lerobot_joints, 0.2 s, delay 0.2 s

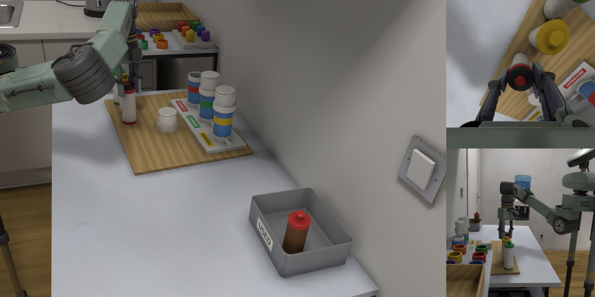R joints 55 110 -67 123 -60 96 -51, 569 80 129, 0 0 -100, 81 58 0, 43. Torso joints 612. Base. Camera 427 -1079 652, 32 78 -53, 94 -33 8
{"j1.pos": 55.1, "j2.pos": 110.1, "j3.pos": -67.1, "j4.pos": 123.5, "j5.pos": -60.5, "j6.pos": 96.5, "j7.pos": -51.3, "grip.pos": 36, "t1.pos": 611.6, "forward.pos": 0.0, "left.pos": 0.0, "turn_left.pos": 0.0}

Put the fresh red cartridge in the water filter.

{"j1.pos": 55.1, "j2.pos": 110.3, "j3.pos": -66.8, "j4.pos": 123.2, "j5.pos": -60.1, "j6.pos": 96.7, "j7.pos": -51.4, "grip.pos": 27, "t1.pos": 611.6, "forward.pos": 0.0, "left.pos": 0.0, "turn_left.pos": 0.0}
